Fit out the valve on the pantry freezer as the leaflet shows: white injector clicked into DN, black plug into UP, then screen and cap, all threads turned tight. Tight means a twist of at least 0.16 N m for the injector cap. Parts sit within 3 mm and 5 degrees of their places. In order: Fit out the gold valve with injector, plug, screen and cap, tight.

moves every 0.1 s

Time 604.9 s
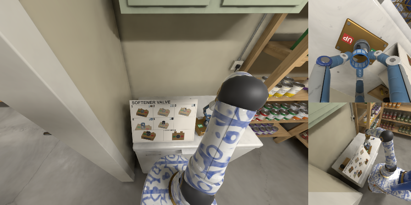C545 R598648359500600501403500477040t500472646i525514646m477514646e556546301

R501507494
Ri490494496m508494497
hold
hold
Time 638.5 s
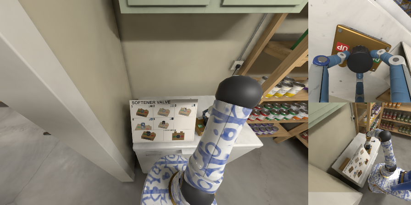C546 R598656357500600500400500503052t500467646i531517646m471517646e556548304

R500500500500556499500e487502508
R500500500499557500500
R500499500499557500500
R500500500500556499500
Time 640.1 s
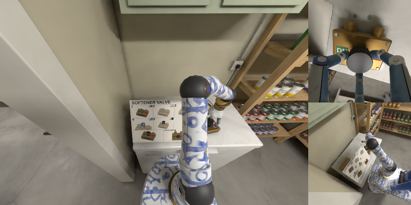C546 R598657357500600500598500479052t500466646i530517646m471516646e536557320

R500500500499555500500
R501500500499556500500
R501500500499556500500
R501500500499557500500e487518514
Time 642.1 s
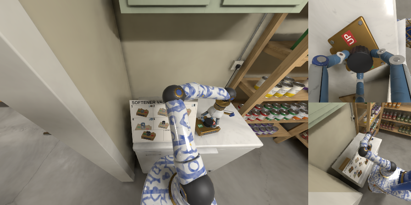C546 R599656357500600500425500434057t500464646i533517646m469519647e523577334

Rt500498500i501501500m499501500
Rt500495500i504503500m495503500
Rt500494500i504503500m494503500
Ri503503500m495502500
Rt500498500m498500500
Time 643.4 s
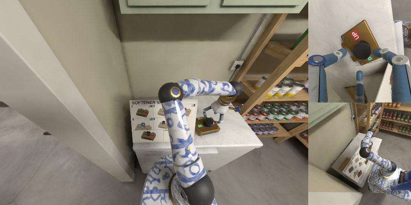C546 R599641357508599513426515435068t500458646i536521646m464521647e517569327

R499487499516500490500
R499486500516500490500
R500487500515500490500e479491479
R500487500515500489500e479493480
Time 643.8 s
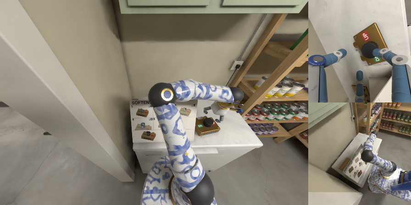C546 R599635357522591535430540441068t500458646i536521646m464521647e508563317

R500487501516500489500e481492479
R500487501516500490500e484492479
R500488500516500490500e486494481
R500490500513500492500
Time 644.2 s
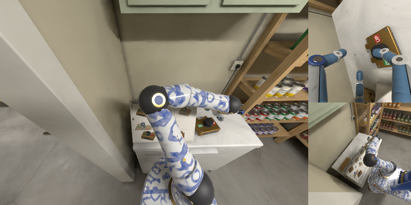C546 R599629358533578553436560451068t500458646i536521646m464521647e501559308

R500493500508500494500
hold
R500499500501500499500
hold
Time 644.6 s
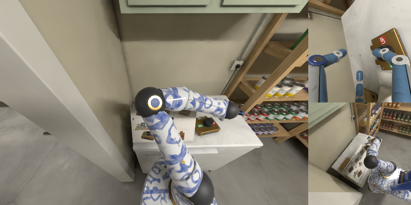C546 R600626358538570560441569458068t500458646i536521646m464521647e499559307

R500500500
hold
hold
hold
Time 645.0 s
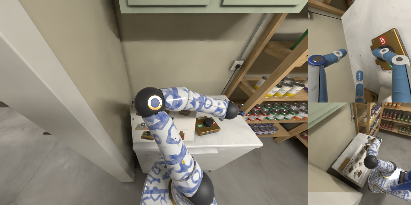C546 R599626358539570560441569458068t500458646i536521646m464521647e499559307

hold
hold
hold
hold
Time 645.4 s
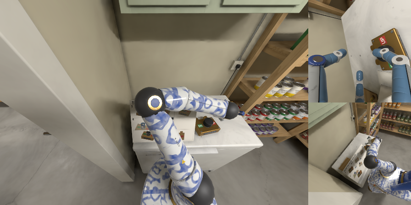C546 R599626358539570560441569458068t500458646i536521646m464521647e499559307

done
